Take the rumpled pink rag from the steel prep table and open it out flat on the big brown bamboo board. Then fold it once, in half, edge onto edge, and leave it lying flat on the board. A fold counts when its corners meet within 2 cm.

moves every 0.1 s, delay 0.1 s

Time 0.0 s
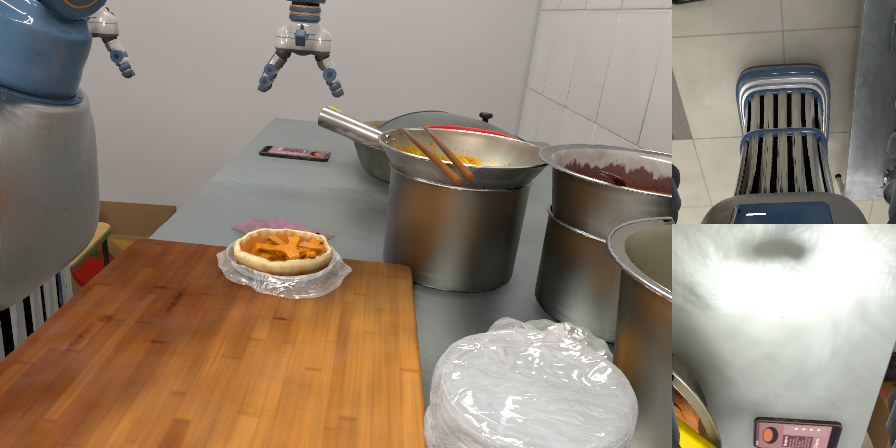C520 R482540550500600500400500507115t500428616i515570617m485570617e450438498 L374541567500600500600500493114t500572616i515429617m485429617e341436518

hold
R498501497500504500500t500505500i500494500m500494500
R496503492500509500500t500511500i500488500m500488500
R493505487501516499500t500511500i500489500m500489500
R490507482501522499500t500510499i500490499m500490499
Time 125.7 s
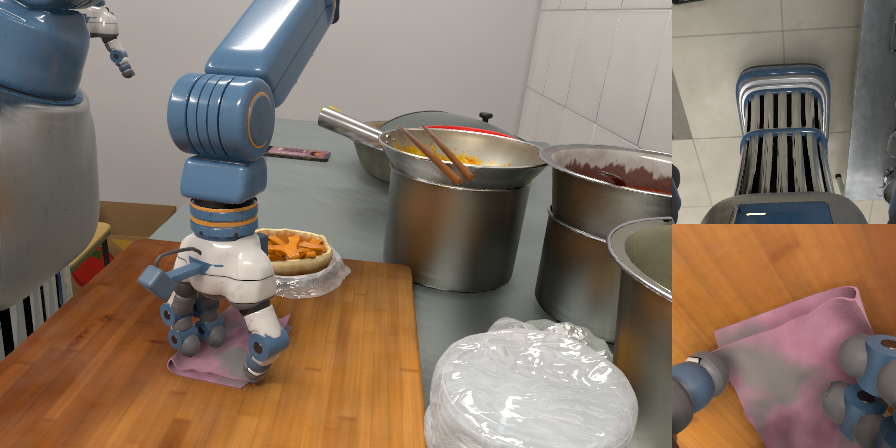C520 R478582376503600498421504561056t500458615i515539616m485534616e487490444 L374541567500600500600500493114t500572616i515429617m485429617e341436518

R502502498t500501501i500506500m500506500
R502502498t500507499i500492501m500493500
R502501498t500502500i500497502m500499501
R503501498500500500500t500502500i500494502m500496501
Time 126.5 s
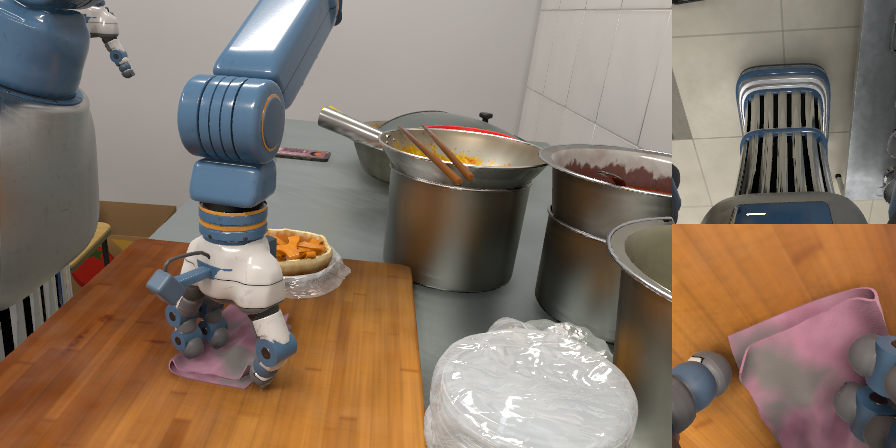C520 R480582374502600499421503561056t500461616i515541617m485539617e487491442 L374541567500600500600500493114t500572616i515429617m485429617e341436518

Rt500510498i500493499m500493499
Rt500501500i500499500m500499500
Rt500497501i500498501m500501501
hold
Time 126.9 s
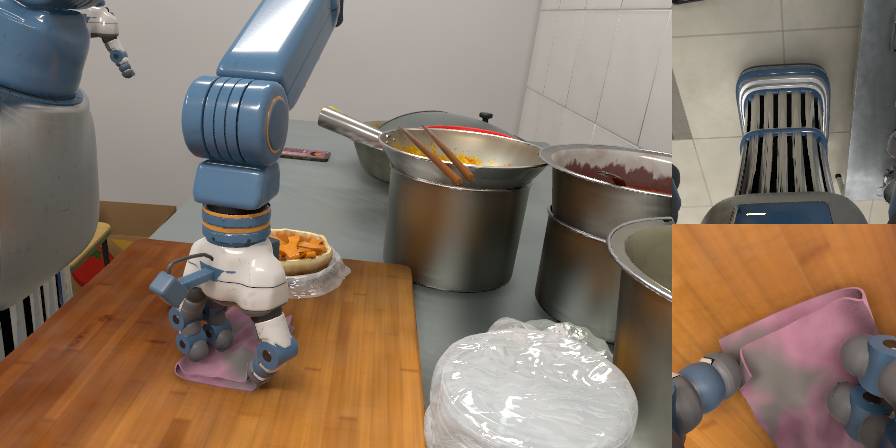C520 R480582374502600499421502561048t500466615i515538617m485535616e487491442 L374541567500600500600500493114t500572616i515429617m485429617e341436518

Rm500503501
hold
R501501500t500503500i500497500m500498501
R501495500t500509500i500492500m500492500e501501504
R500489500t500505500i500496500m500496500e501497505
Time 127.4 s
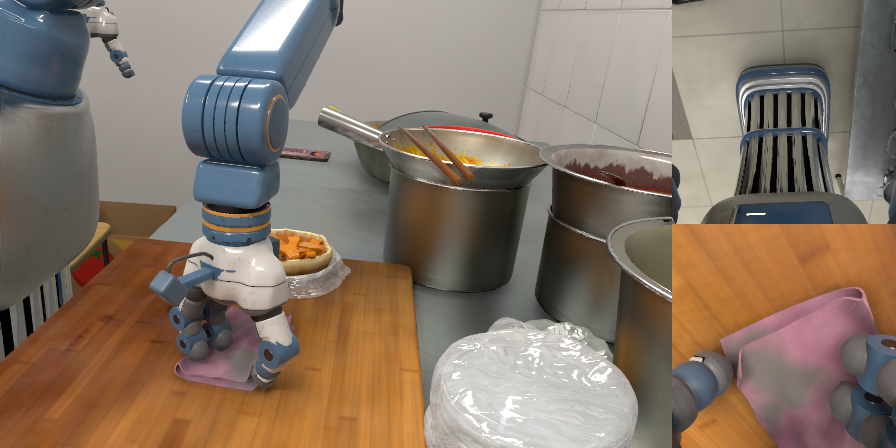C520 R480582374502600499421502561052t500462616i515537617m485536617e487491442 L374541567500600500600500493114t500572616i515429617m485429617e341436518

R498487502500503500500t500505499i500496499m500496499e500491504
R498489505500507500500t500502500i500498500m500498500
R496494507500511500500t500505500i500495500m500495500
R496498509500513500500
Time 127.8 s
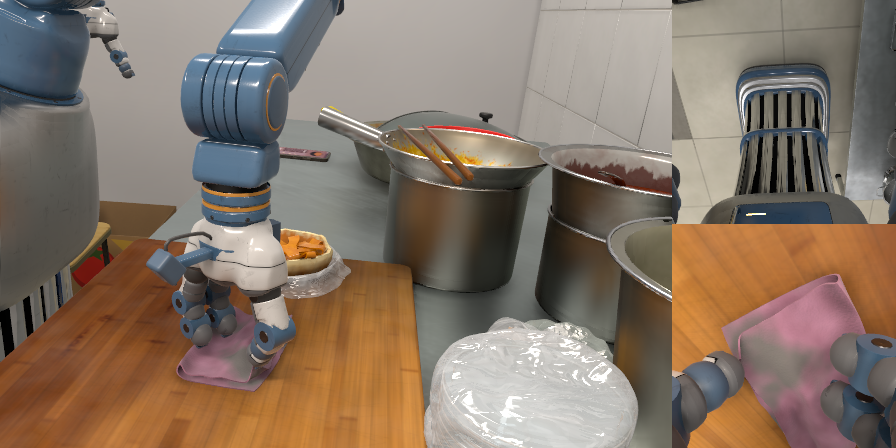C520 R480577375502600498424503565041t500468616i515532617m485531617e487488444 L374541566500600500600500493114t500572616i515429617m485429617e341436518

R496500509500514500500i500495500m500496500
R496501508500512500500t500503499i500497499m500497499
R497503505500507500500t500509497i500493498m500493498
R499504503500503500500t500502500i500499500m500499500
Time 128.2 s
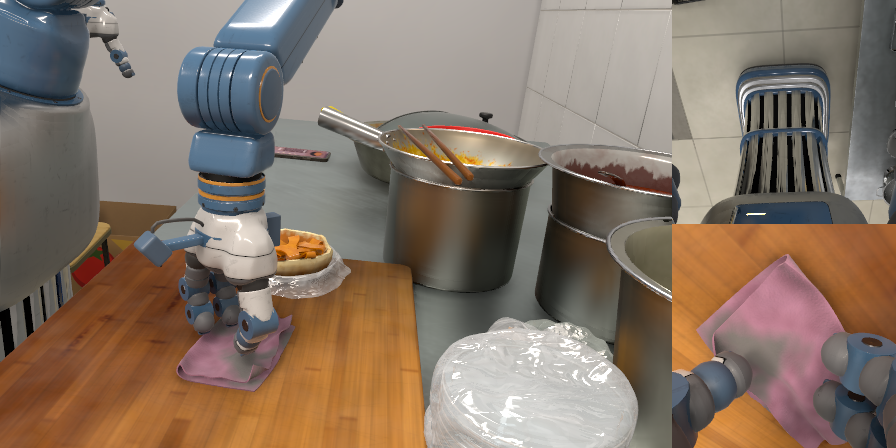C520 R478577379502600498439503579033t500472616i515528617m485527617e487486447 L374541567500600500600500493114t500572616i515429617m485429617e341436518

R499505501t500504498i500497499m500497499
R500505500t500496501i500501501m500502501
R500503500
hold
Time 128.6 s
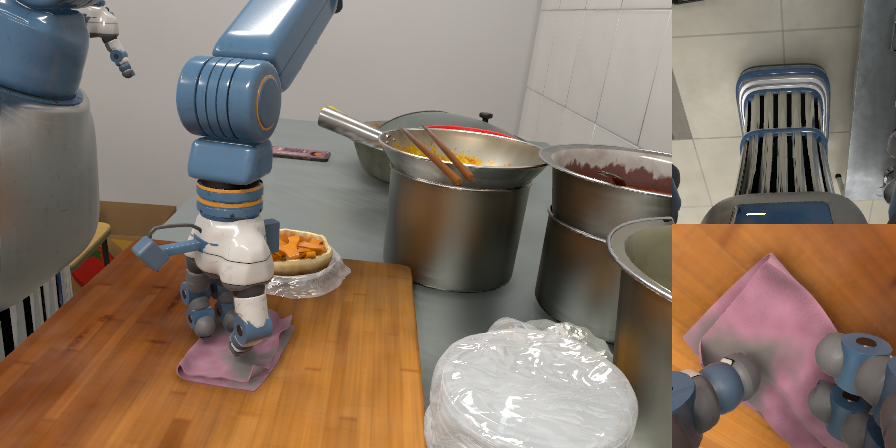C520 R478579379502600498441503581026t500476614i515525616m485524616e488488448 L374541567500600500600500493114t500572616i515429617m485429617e341436518

Rt500498501
hold
R500501499
R500503499
R500505500
